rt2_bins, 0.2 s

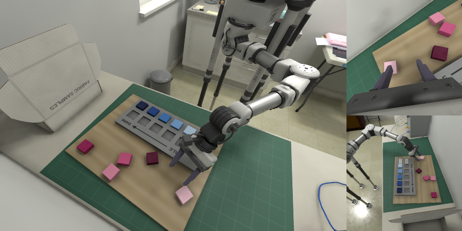R 871 219 76, 64 -9 -77, -15 -99 -1, 64. Base. Camera 1041 312 587, -49 -42 -76, -69 72 6

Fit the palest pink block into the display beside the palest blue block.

0 136 153 123 128 129 122 107 128 128 128
